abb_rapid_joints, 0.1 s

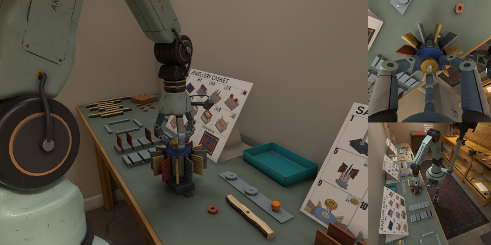R joints 26 14 123 6 36 -169, 342 -169 148, 1 0 -100, -75 66 0, 47, tips 0 -32 147, 27 16 147, -27 16 147. Torso joints 274. Base. Camera -334 -258 455, 93 9 -34, 9 -100 -3
MoveAbsJ [25.8,13.7,122.8,6.4,36.3,-169.3], vmax, fine, tool0;
g_MoveTo 47.3;
Set_thumb [0.0,-31.7,147.0];
Set_index [27.4,16.0,146.9];
Set_middle [-27.5,15.5,146.5];
Set_torso [274.1];
Set_base [0.0,0.0,0.0];

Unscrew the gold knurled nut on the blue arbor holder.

MoveAbsJ [25.8,13.7,122.9,6.3,36.2,-159.8], vmax, fine, tool0;
g_MoveTo 47.4;
Set_thumb [0.0,-31.4,147.0];
Set_index [28.0,16.2,146.9];
Set_middle [-28.3,16.1,146.6];
Set_base [-0.2,-0.1,0.0];
